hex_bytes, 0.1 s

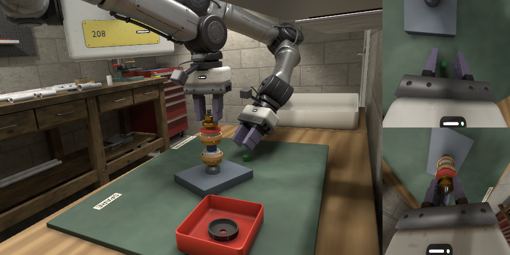R 31 130 614, 0 100 0, -91 0 42, 29. L 126 236 723, -61 71 -35, -50 0 87, 35. Base. Camera 306, -2 25 97, 100 8 0

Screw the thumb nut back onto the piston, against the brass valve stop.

8008008007FF80082C8848008008008008008009FE800800800
